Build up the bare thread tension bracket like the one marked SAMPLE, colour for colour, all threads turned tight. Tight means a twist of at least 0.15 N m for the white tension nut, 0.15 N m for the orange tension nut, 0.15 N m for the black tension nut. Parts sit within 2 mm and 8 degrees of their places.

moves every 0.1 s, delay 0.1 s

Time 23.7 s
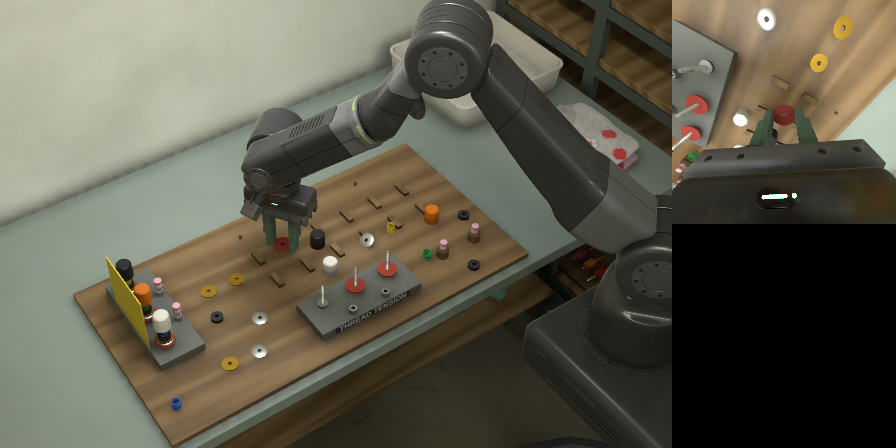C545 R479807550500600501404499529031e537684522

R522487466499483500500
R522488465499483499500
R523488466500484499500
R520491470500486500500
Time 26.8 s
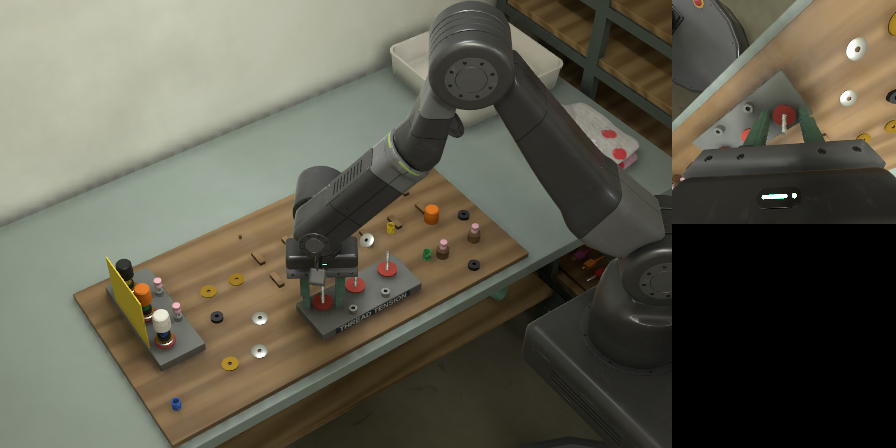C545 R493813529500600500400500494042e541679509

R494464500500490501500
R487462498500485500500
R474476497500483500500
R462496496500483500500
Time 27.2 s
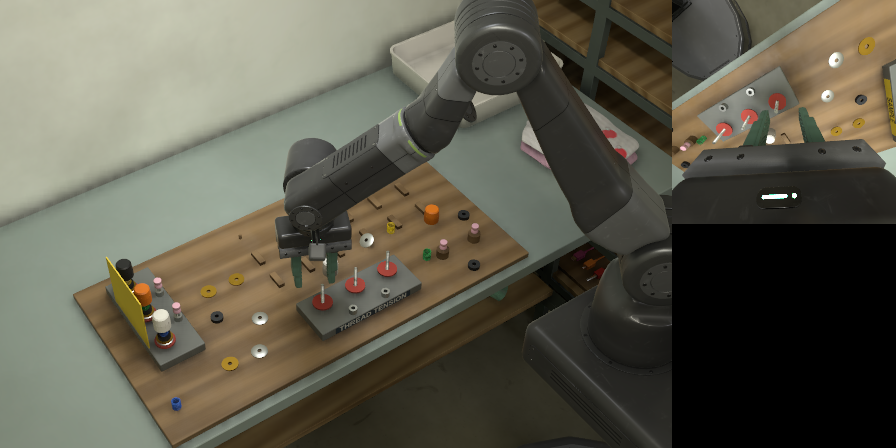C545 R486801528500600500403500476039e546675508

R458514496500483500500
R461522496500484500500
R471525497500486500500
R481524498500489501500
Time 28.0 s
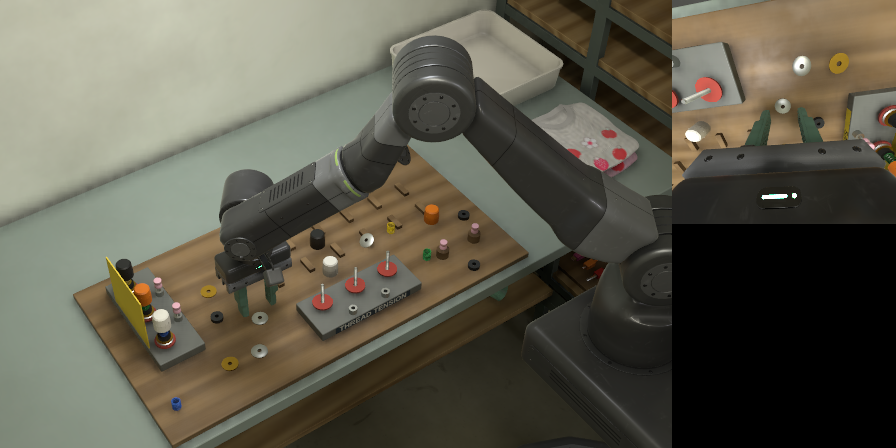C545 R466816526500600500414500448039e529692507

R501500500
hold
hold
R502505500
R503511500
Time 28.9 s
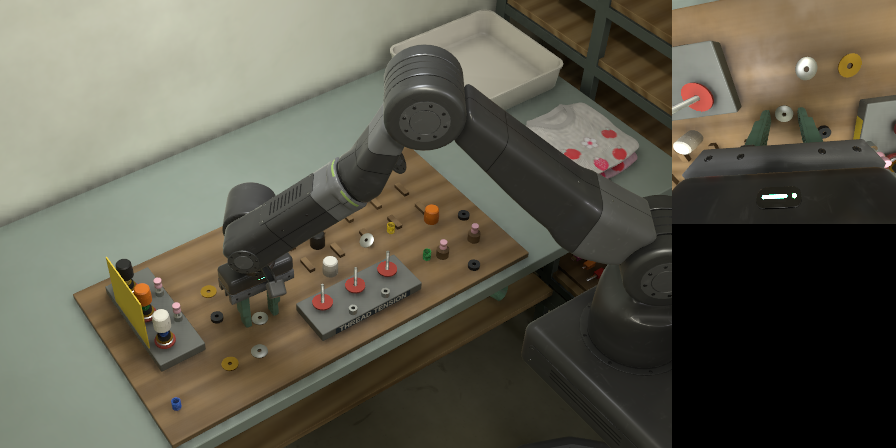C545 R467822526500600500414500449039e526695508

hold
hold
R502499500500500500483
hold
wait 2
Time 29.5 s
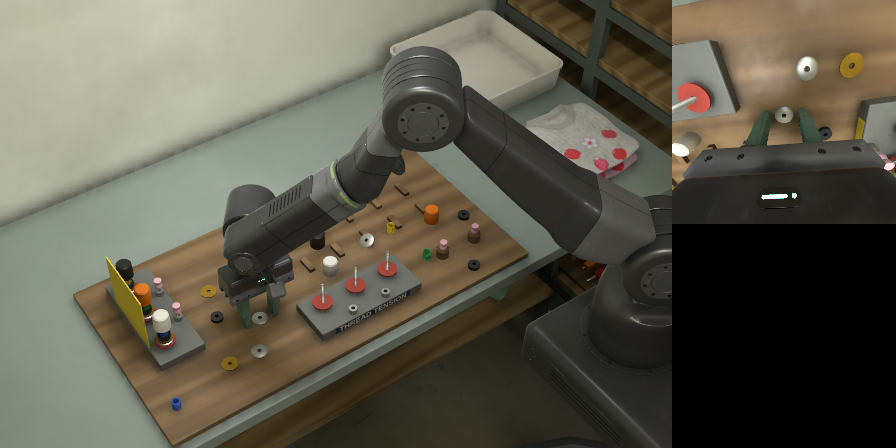C545 R467823526500600500414500449026e526695508

hold
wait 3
R501488500
R503476500500499501500
R509465502
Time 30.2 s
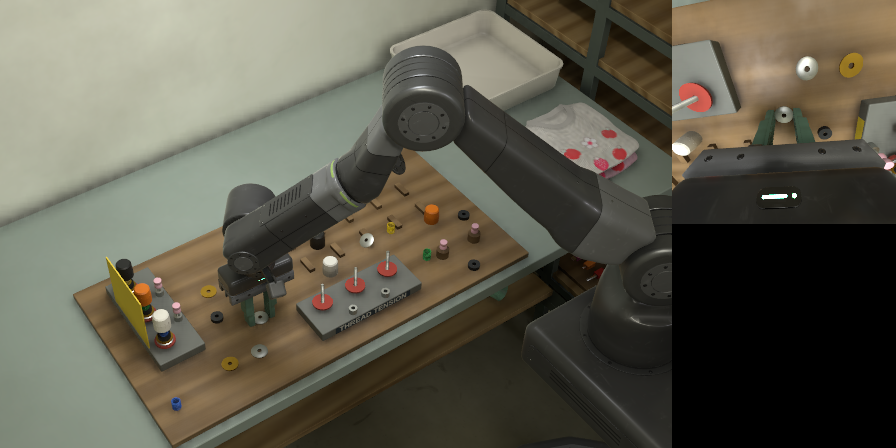C545 R467818526500600500415500448026e529692508

R516461504500499500500
R526464507500498499500
R535472510
R541481512500499500500
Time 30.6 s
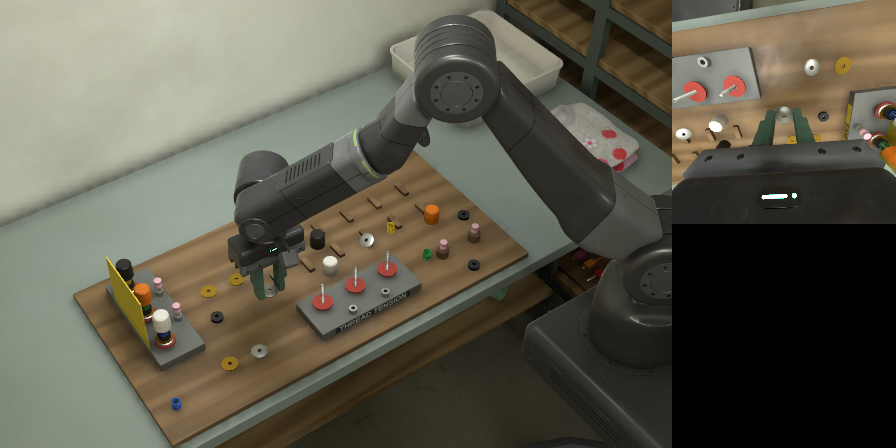C545 R478803529500600500416500446026e540679509

R544489513500499500500
R545495513
R544498513500499499500
R539500511500498500500
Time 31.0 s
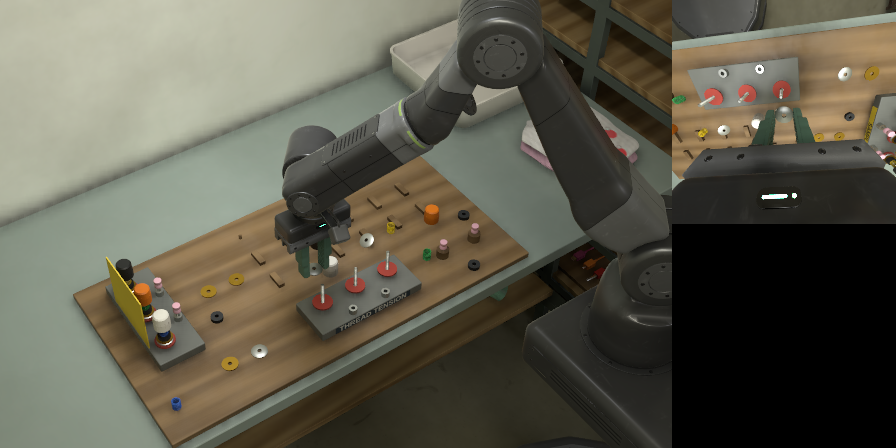C545 R496800535500600500416500445026e551671512

R531502509
R520505505
R511507503
R506505502
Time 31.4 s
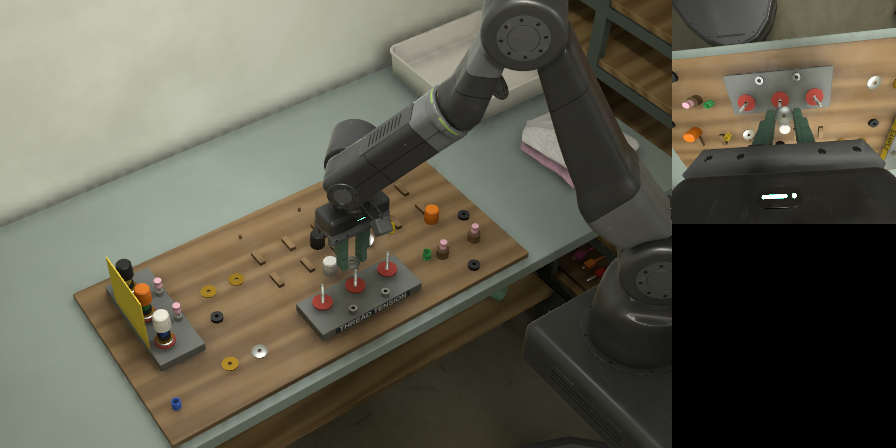C545 R506803538500600500417500444026e555669514

R503503501
hold
hold
hold
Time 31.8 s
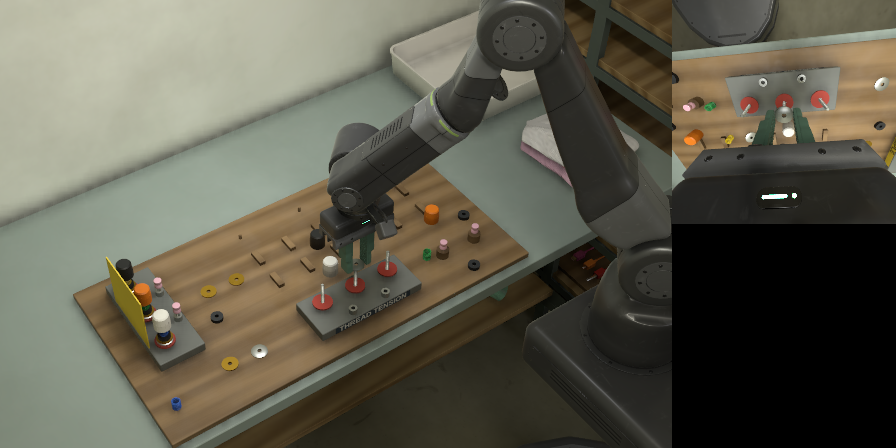C545 R506804538500600500417500444026e554669514

R501500500
R501502500
R501504500
R501507500
R501513500
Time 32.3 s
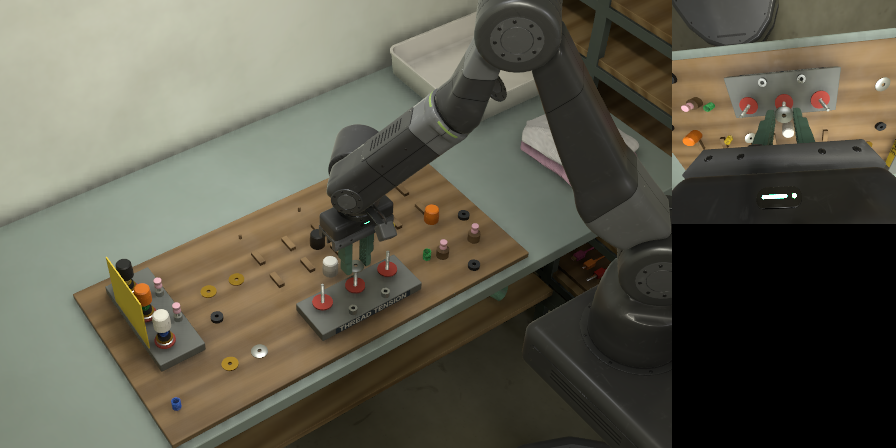C545 R506805538500600500417500444026e552670514

R501518500
R501518500
R501516500
R501511500
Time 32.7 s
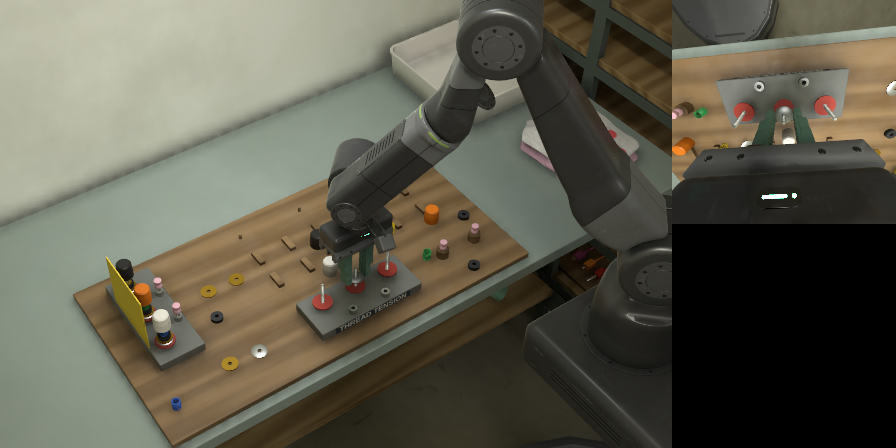C545 R506813538500600500417500444026e547675515

R501506500500500500510
hold
hold
hold
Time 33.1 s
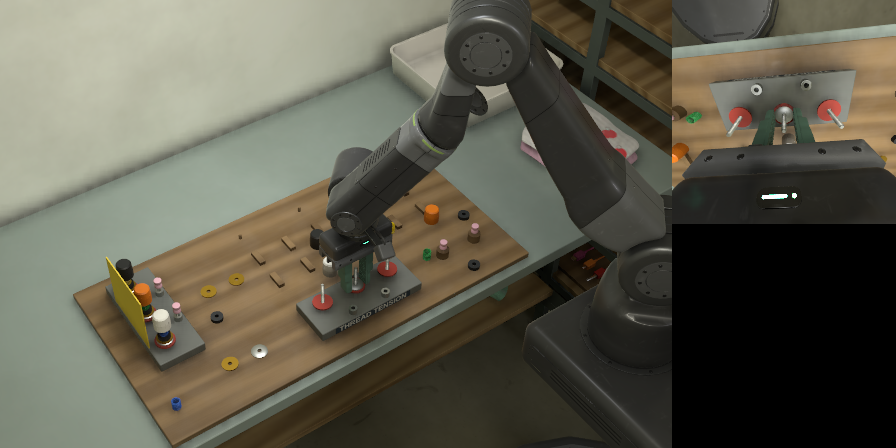C545 R506815538500600500417500444034e545676515

hold
hold
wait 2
R501492500501503499500
R501484502502508498503
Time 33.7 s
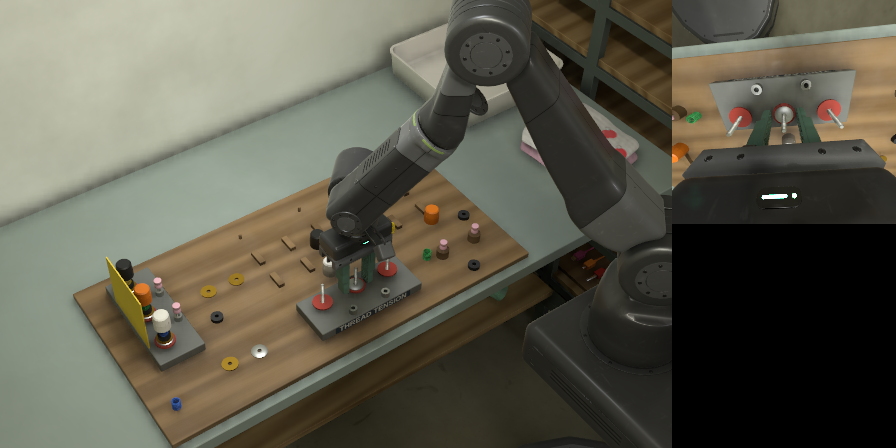C545 R506813538501600501415501447036e546675515

R502484507504515496500
R502490512506521495500
R502495515507523494500
R503498516507524494500
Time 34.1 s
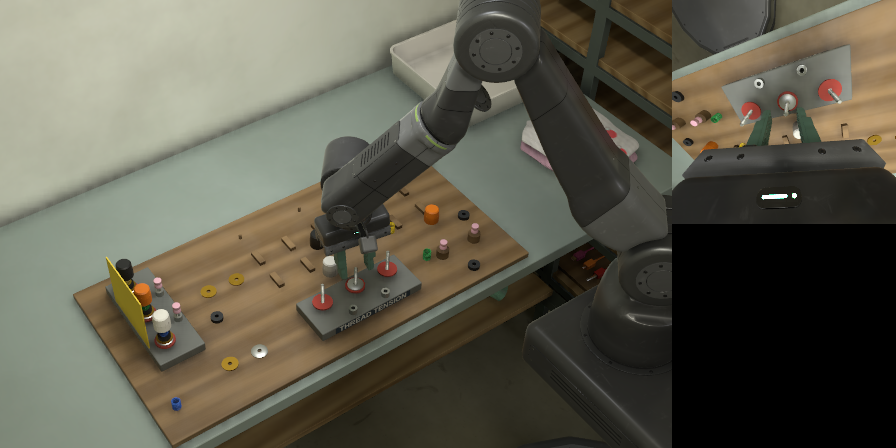C545 R507809544511599508404512476039e547674515

R503500517508524495500
R502501517509524496500
R502501516510523496500
R503501516511523497500
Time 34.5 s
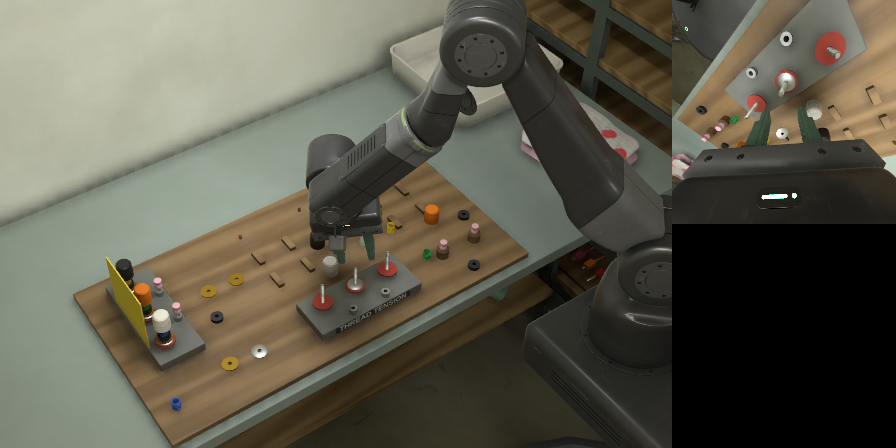C545 R507810550520597514402519509039e543678517

R503501516511523497500
R503501516511523497500
R502501517512523498500
R503501517513522499500
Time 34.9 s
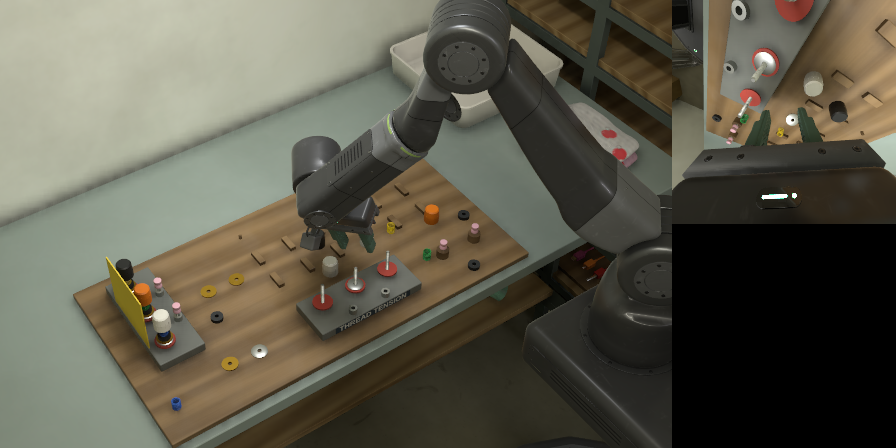C545 R508811558531592523415517550039e539682519

R502501516514522499500
R503502515514521499500
R502503514513518500500
R502504512510514500500
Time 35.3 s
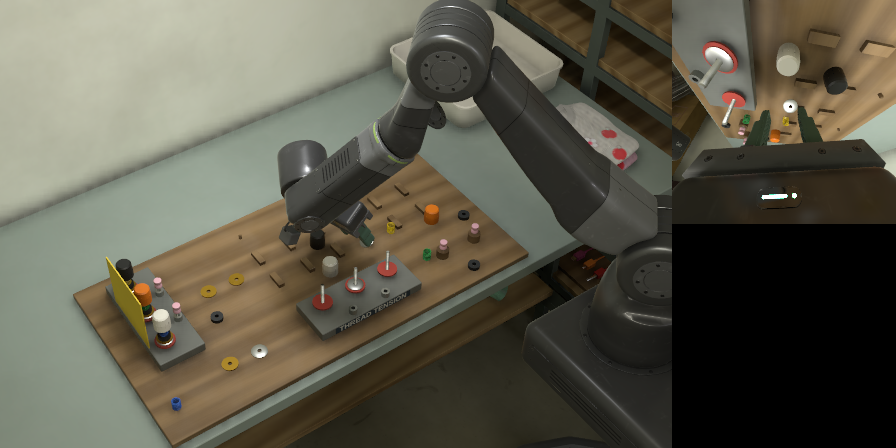C545 R508812564540587529432507573039e534687521

R502507509506508500500
R503509506
R502507503
R501503501
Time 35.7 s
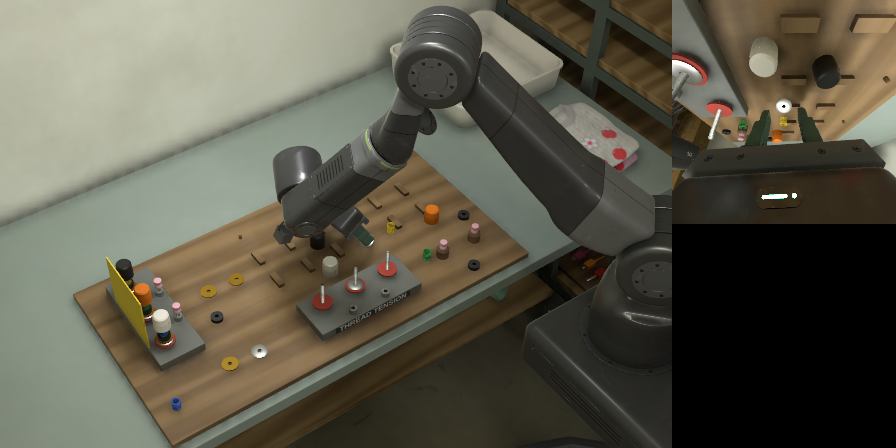C545 R509815567542585531437503578039e532691523

hold
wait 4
R504505502500501500500
R508510503499501499500
R508511504
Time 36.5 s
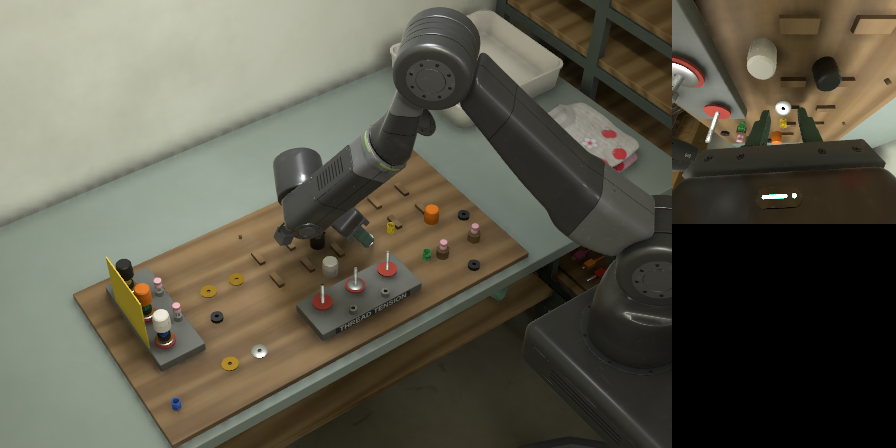C545 R510818568543585530438504578039e530692524

R506509503
R505506502
R503503501
hold
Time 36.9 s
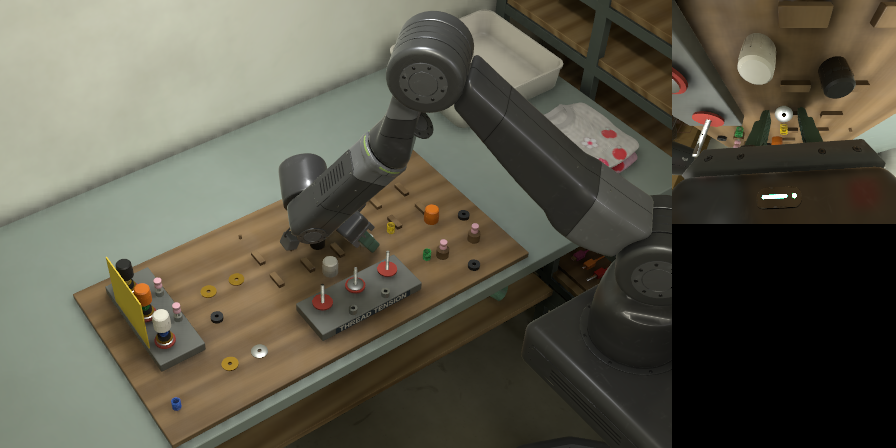C545 R512821569543585530438504578039e529694526

R501500500
R501499500500500500483
hold
hold
hold
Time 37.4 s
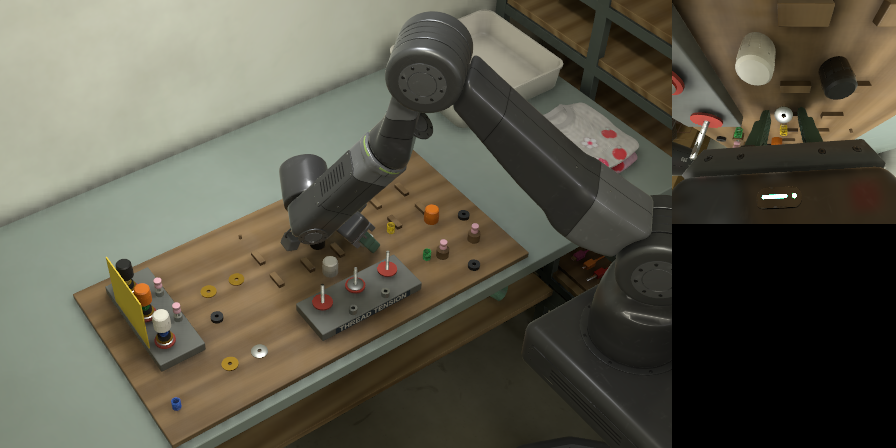C545 R512821569543585530438504578025e529694526

hold
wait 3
R502491500498499502500
R502482499496497503500
R502477498493494505500
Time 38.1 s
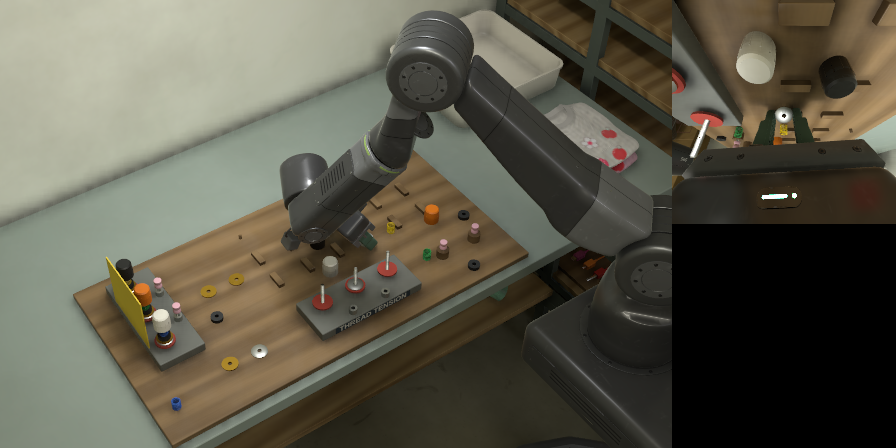C545 R512819569541587528437505577025e532691526

R502477496491492506500
R504477493490491507500
R505479489490491507500
R506481486491491508500
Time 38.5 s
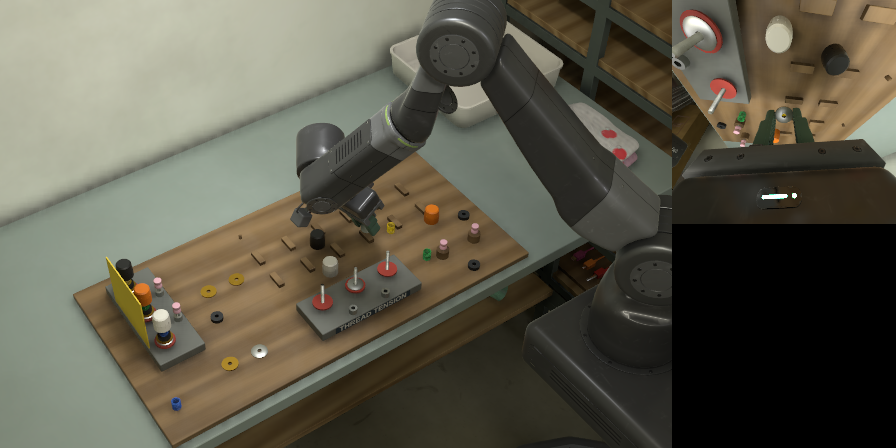C545 R513808566528594519426508567025e543679525

R507484483491490508500
R508488481491490508500
R508491479491490508500
R509493478492490509500
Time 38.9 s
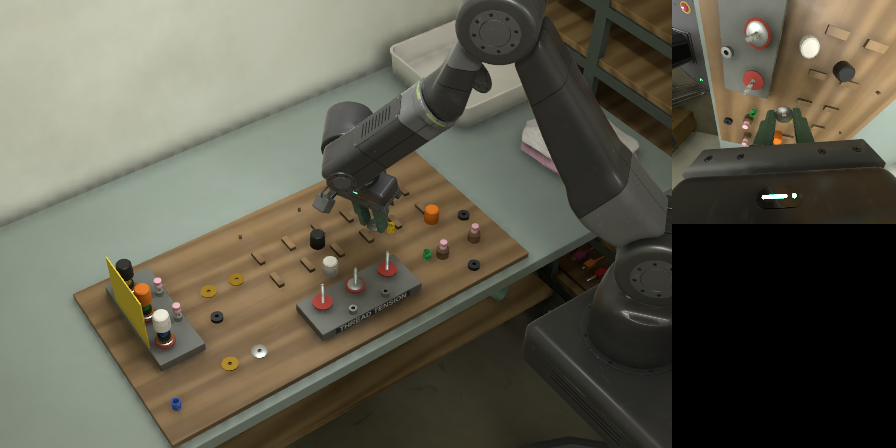C545 R515803559516598511417507555025e554671522

R509494479493491509500
R508496481494492508500
R506499484495493506500
R505503487496496504500
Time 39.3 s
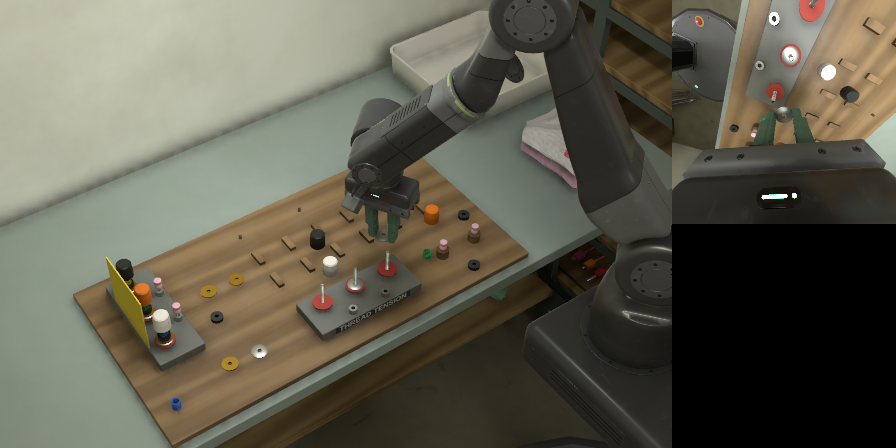C545 R519801550501600502409501542025e561666519

R505505491
R503505495
R502503498
hold
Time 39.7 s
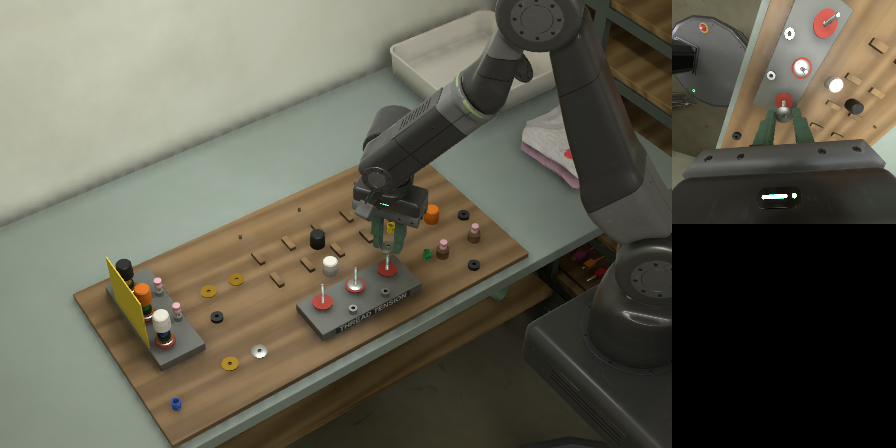C545 R520803547500600500409500541025e560666519

R501500500
hold
hold
R501501500
R501502500500499500500
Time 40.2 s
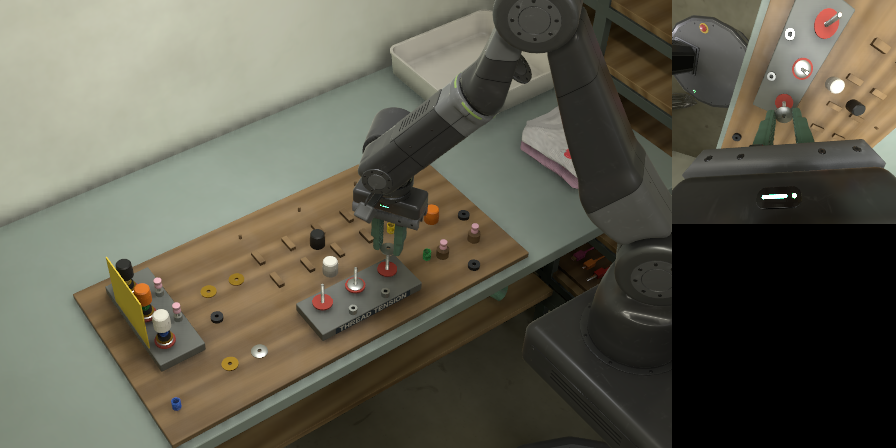C545 R520804547500600500409500541025e560667519

R501504500
R501507500
R501513500
R501518500
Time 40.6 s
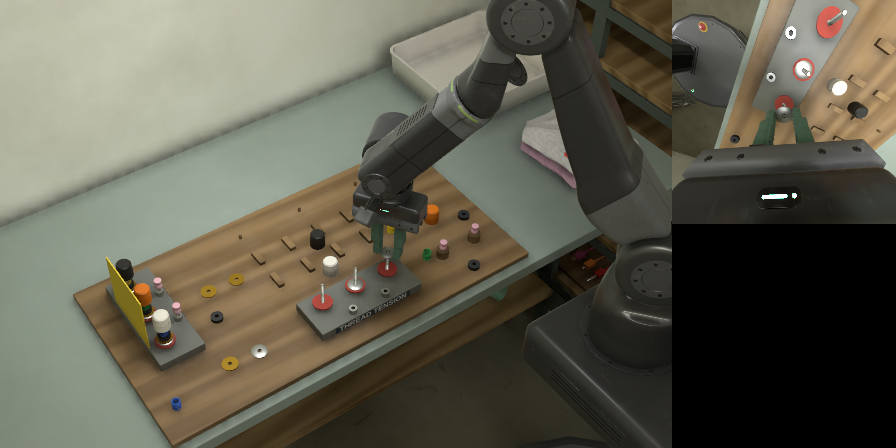C545 R520809547500600500408500540025e557668520

R501518500
R501516500
R501511500
R501506500500500500511
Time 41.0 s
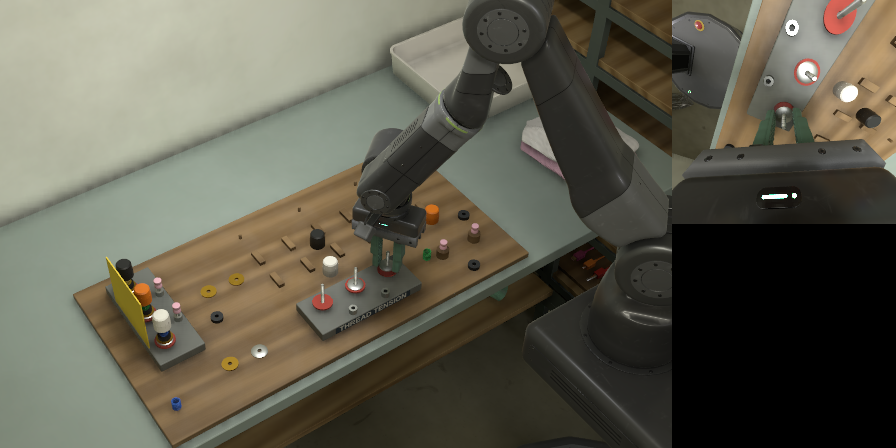C545 R520815547500600500408500540025e551673522

R502502500
hold
hold
hold
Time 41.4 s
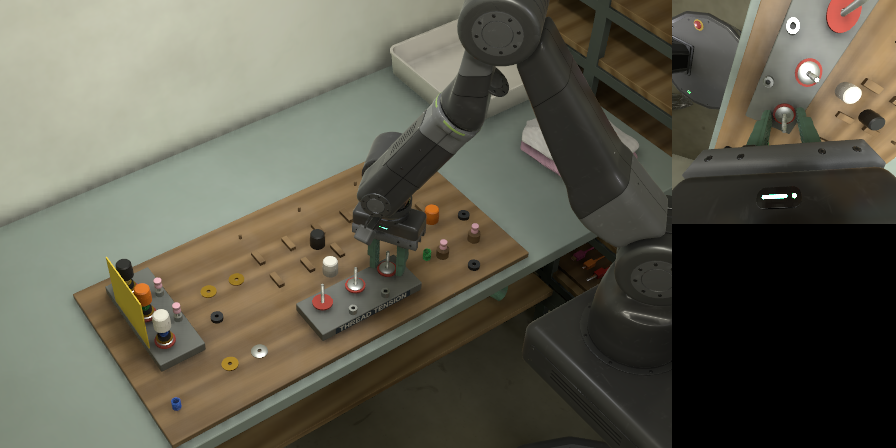C545 R520815547501600500408501540036e550673522

hold
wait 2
R500487499500498501500
R498475498500495501504
R491467492500490500500
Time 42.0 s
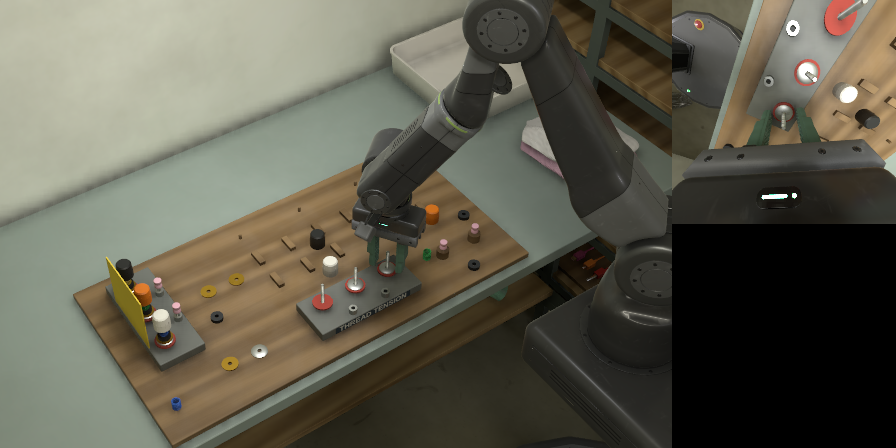C545 R519808546500600500406500535038e555670520

R481465485500486500500
R470473478500484500500
R464485474500483500500
R461495472500482500500
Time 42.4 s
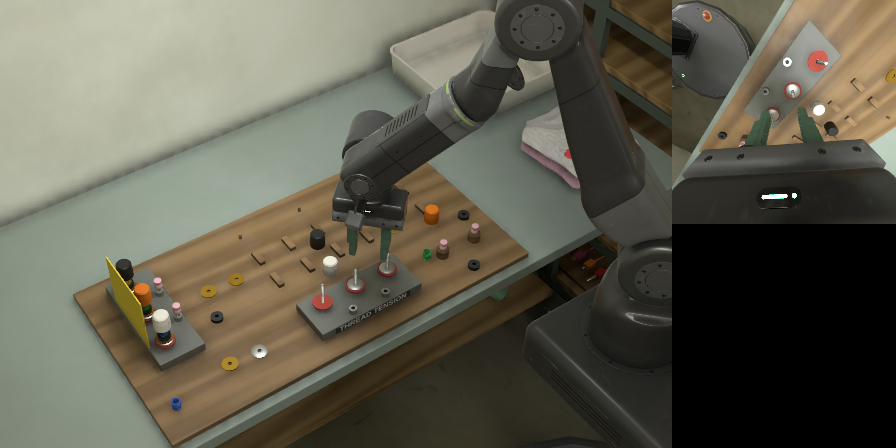C545 R507799538500600500401500514040e558667513

R460501471500483500500
R460505471500483500500
R461507471500483500500
R461508472499483501500
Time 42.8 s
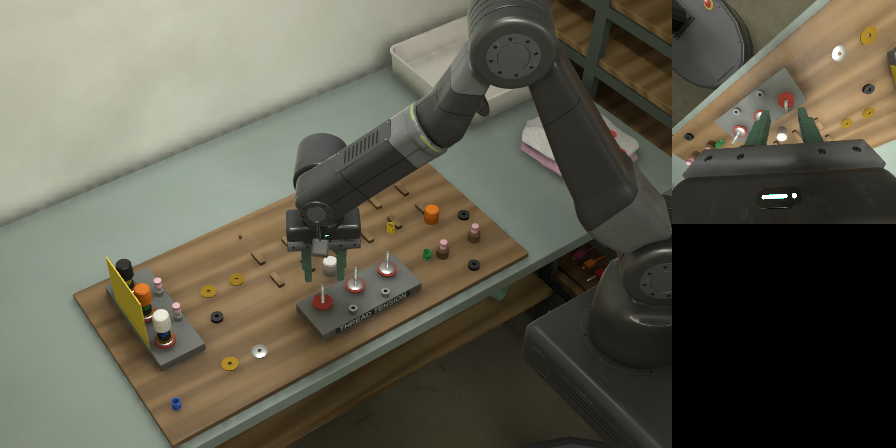C545 R487801523501600501401501484040e548673506

R462509472499483501500
R463513472500483500500
R465517474500484500500
R472521480499486501500
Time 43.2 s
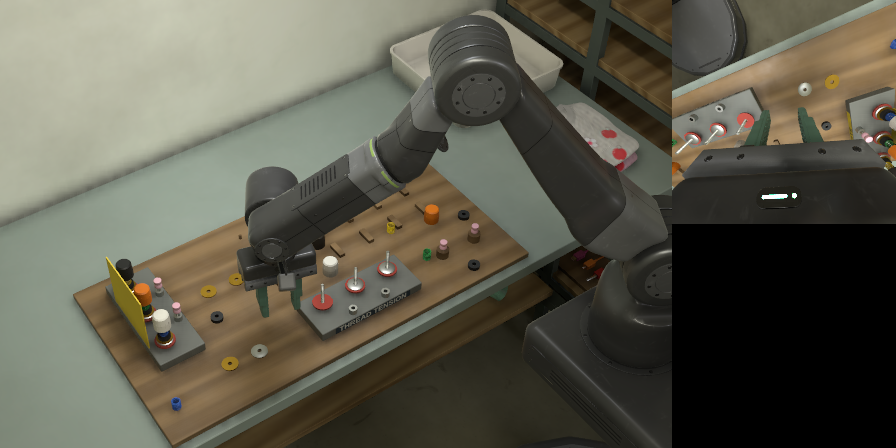C545 R473807513501600500407501463040e537683500

R482522487499489501500
R491519493500494501500
R497514497
R500508499
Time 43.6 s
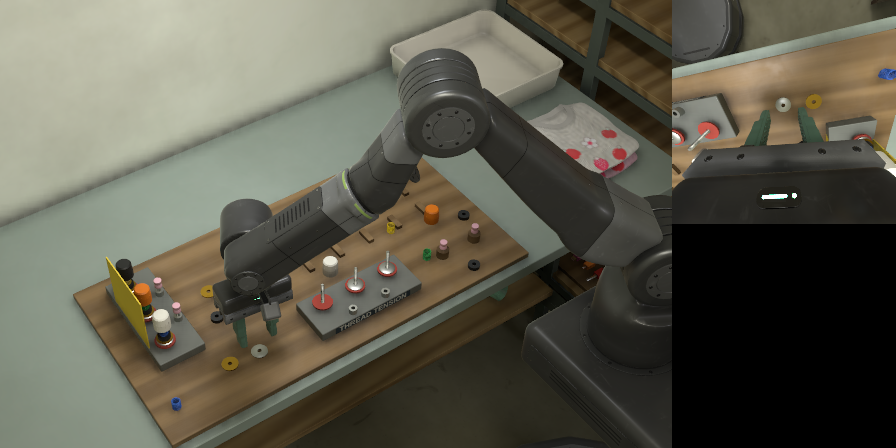C545 R467815509500600500412500453040e530690498

R501503500
hold
hold
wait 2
R503506500
